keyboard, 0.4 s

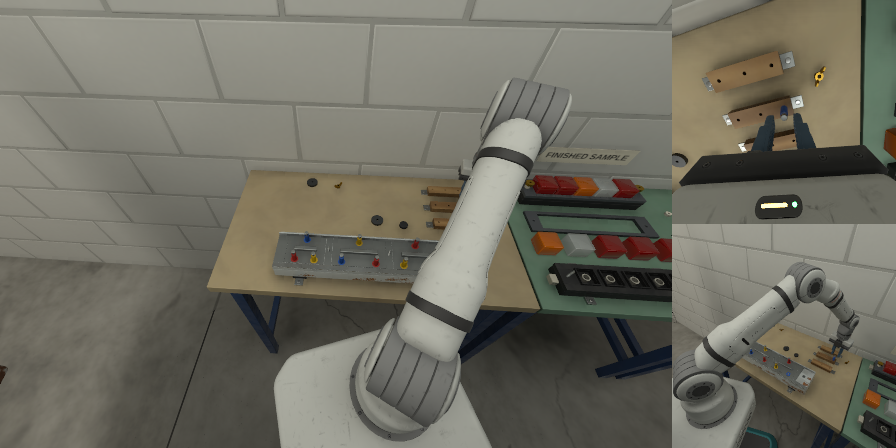R 430 673 653, 0 100 -1, 97 0 -24, 26. Base. Head -15 52. Camera 747, 0 78 62, 100 0 0

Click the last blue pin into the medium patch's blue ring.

> f13
